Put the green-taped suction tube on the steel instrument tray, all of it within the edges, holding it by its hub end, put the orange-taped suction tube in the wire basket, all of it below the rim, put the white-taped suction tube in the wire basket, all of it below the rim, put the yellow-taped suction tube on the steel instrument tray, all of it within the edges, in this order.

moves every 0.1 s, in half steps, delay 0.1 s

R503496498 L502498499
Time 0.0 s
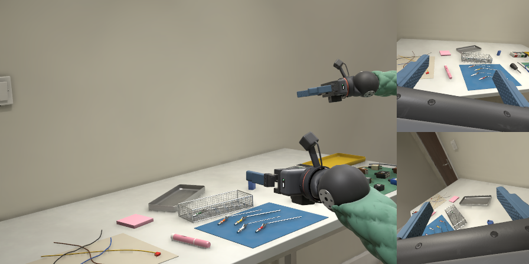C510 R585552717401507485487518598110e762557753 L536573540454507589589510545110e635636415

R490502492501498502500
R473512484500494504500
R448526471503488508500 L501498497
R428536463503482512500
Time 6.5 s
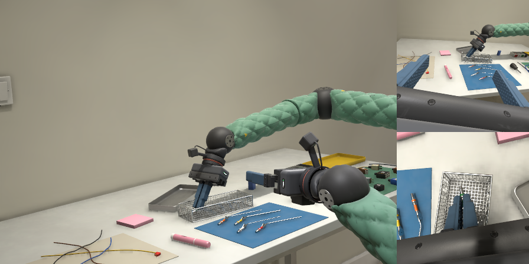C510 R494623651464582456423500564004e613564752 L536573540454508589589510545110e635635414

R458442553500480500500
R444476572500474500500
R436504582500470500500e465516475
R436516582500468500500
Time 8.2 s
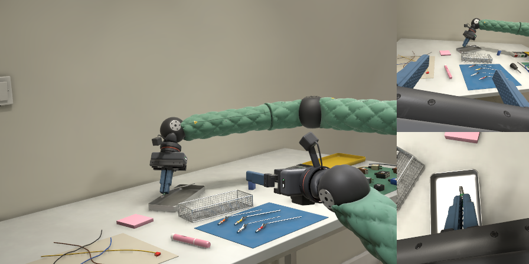C510 R468622684484582445404500527004e600571743 L536573540454508589589510545110e635636414

R502524499500500500510
R502512499500500500509
hold
hold
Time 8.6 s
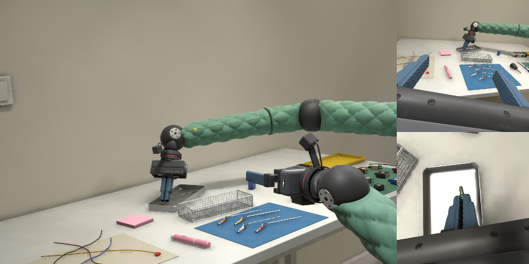C510 R468628684484582445404500527012e600573742 L536573540454508589589510545110e635636414

hold
hold
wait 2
R507478493
R514458484e495482496
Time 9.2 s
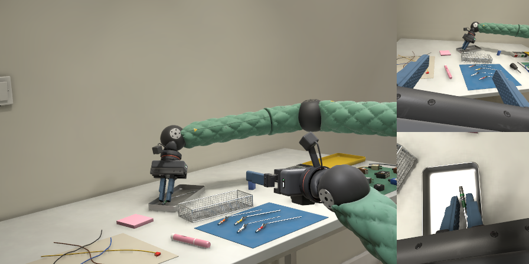C510 R468628684484582445404500527013e600573742 L536573540454508589589510545110e635636414

R533448462500504500500
R552452440500506500513
R567462426500508500500
R567470423500508500500
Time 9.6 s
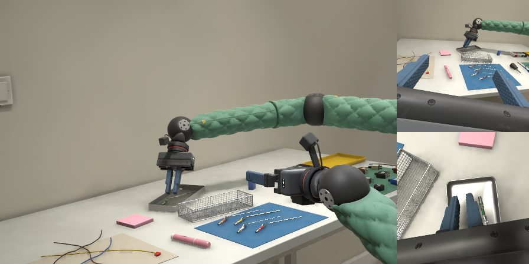C510 R475619674483582445405500530015e604569746 L536573540454508589589510545110e635636414

R566478422500510500500
R568480418500510500500
R569484420499510498500e509488506
R571486418499510498500e504486502
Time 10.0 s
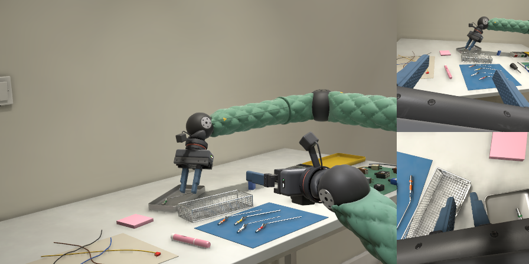C510 R489615658479582447407499537026e610566750 L536573540454508589589510545110e635636414

R571488421500510500500e504488502
R569498422500510500500e500494500
R566508422500510500500e491496494
R562522427500508500500e487502491
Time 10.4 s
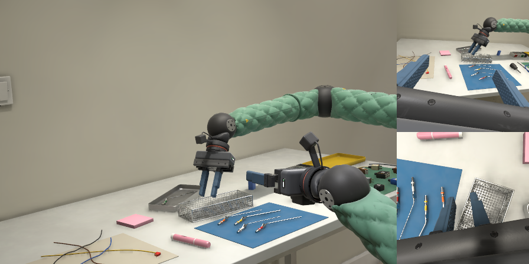C510 R503614641475582449410500544026e613563752 L536573540454508589589510545110e635635414

R546534449e487506491
R525534472499502498500
R511522491499502498500
hold
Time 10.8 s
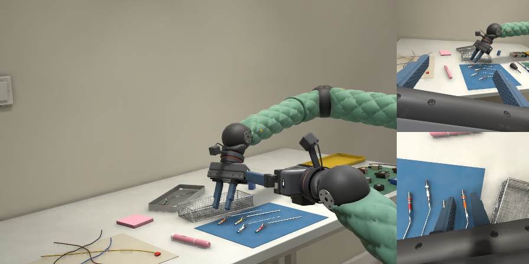C510 R511621632473582450412500547026e612563751 L536573540454508589589510545110e635636414

hold
hold
R502512499
R502528499
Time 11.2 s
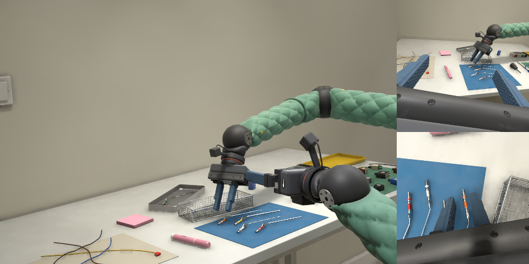C510 R511622632473582450412500547026e612563751 L536573540454508589589510545110e635636414

R502532499
R502526499
R503516501
hold
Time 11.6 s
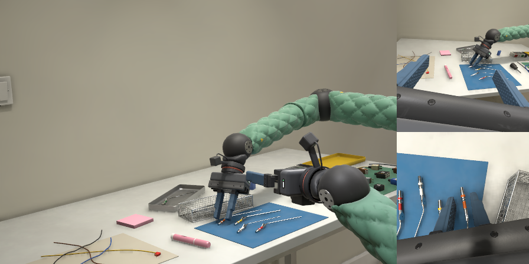C510 R511628632473582450412500547026e612566751 L536573540454508589589510545110e635636414

hold
R502496499501498502474
hold
R502496499500500500500
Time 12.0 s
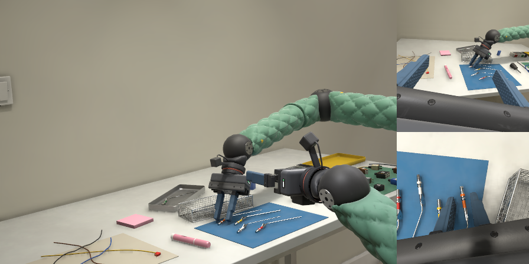C510 R511629632473582450412500547026e612566751 L536573540454508589589510545110e635636414

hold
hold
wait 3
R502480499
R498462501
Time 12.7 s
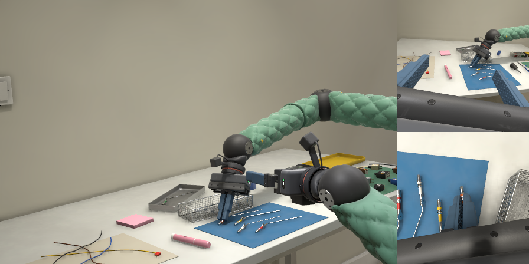C510 R511629632473582450412500547004e612566751 L536573540454508589589510545110e635636414

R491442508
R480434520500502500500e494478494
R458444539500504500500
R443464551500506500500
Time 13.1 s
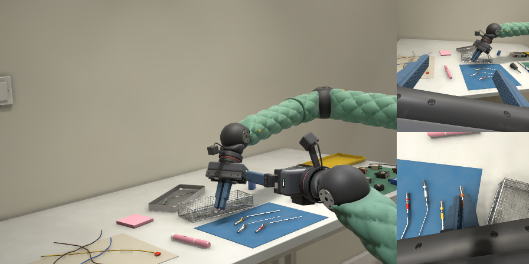C510 R509619634473582450412500547005e612563751 L536573540454508589589510545110e635636414

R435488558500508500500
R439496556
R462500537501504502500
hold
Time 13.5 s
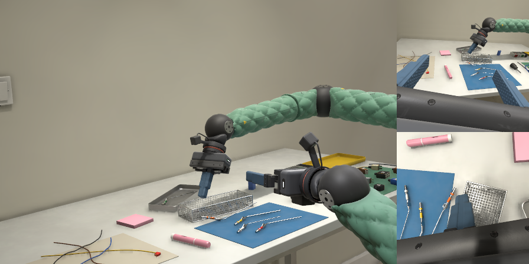C510 R496615645471582451414500551000e611563751 L536573540454508589589510545110e635636414

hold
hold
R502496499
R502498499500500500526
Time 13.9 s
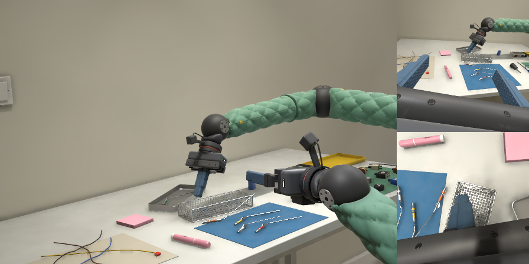C510 R494615647470582451414500552000e611563751 L536573540454508589589510545110e635636414

R506496494502504499500
R511492484504512495500
R517490475507520493500
R520492468510528489500
